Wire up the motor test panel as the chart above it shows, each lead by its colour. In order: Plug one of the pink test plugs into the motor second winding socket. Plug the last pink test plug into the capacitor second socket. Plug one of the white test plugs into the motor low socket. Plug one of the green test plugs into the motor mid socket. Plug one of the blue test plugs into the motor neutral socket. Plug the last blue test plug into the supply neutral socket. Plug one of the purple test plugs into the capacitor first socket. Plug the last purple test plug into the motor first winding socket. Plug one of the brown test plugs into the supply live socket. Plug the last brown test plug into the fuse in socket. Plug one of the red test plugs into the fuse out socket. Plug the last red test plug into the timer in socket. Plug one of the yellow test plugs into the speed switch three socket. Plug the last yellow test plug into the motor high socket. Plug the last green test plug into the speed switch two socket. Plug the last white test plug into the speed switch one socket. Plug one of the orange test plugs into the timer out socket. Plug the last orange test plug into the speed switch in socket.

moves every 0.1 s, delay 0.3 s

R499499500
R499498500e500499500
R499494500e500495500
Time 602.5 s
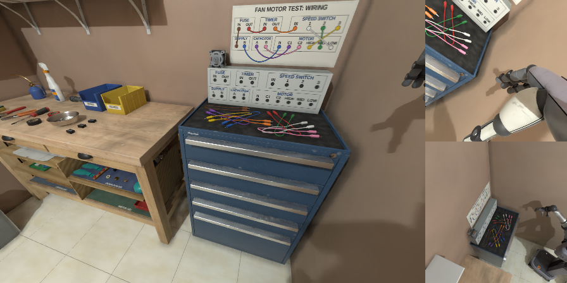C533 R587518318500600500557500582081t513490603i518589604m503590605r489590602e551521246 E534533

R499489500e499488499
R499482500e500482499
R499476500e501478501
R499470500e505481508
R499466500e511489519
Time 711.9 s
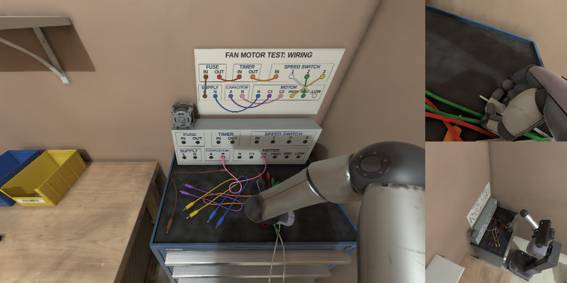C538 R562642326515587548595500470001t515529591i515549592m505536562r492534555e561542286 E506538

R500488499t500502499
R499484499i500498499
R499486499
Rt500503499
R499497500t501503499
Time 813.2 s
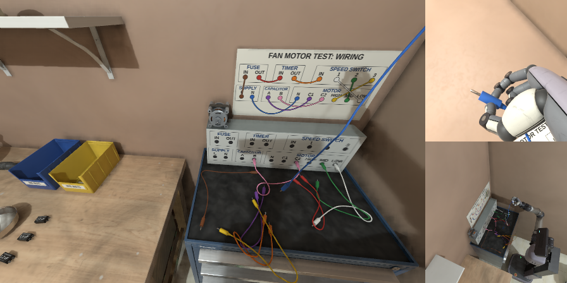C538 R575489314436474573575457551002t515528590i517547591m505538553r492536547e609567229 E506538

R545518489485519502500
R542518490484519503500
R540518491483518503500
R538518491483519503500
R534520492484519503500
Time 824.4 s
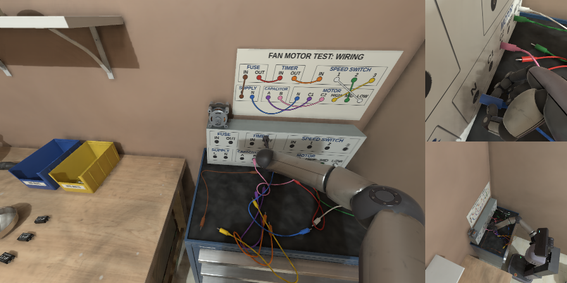C538 R567632377497574567597519482001t513529590i517548591m505538553r492536547e576569289 E506538

R498498503499500494500
hold
hold
R498499503
hold
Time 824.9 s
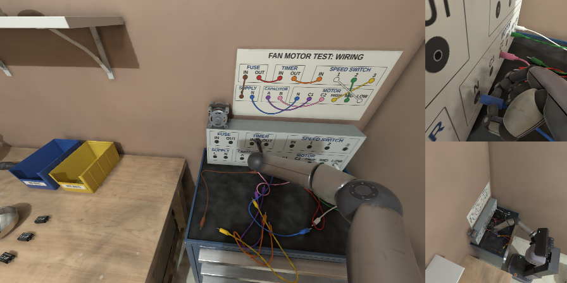C538 R568631377508574566598505482001t512529590i517548592m505538553r492536547e571569292 E506538

R498499504500499502500t505517490i502483489
R498499505501499507500
R498499506502500513500e510504496
R499499507502500517500e514503492
R499499507502500520500e516505491
R499499507502499521500
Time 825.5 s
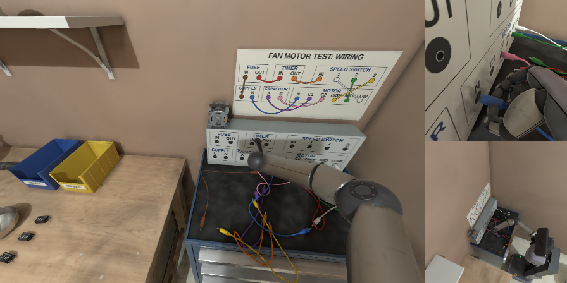C538 R568631378505575566598509482001t512529590i515548591m505538553r492536547e573569291 E506538

R499499507502499521500
R500499507503499521500
R499498508502500513500
R499499507500500500500
R498498505499500487500
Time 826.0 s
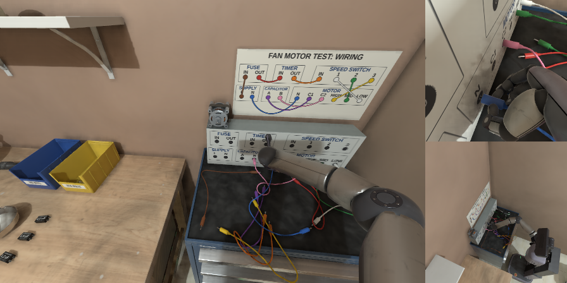C538 R567631379487572568593534483001t512529590i515548591m505538553r492536547e579571288 E506538

R498498505498500480500
R498499506498500477500
R498499506498500476500
R499498506499500480500
hold
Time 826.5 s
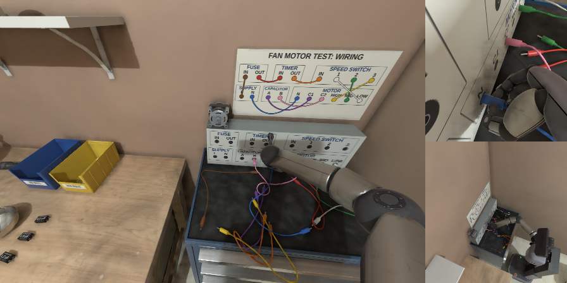C538 R567631380487572568593533483001t512530590i515548592m505538553r492536547e578571289 E506538

R499499506500500494500
hold
hold
hold
R499499501t504515492i503484490r500500501
